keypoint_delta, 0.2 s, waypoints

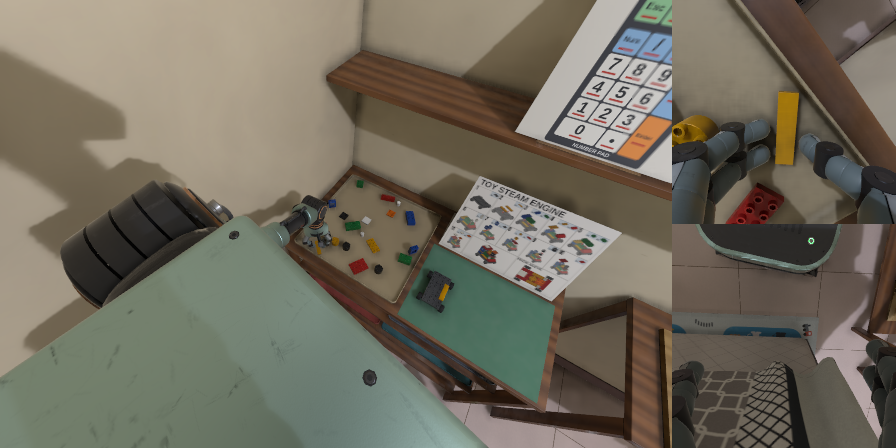R 275 998 -263, 0 100 0, 48 0 87, 126, tips 0 -75 146, 12 74 147, -12 74 147. L -73 874 496, 0 100 0, -97 0 -23, 23, tips 0 21 145, 12 -19 146, -12 -19 146. Base. Head 44 56. Camera 1695, 0 83 56, 100 0 0

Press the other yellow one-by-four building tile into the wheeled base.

R501500500500500501497500502t500500500i500500500 L500501500507500501492500498t500497500i500504500m500504500 B500500500 E499500
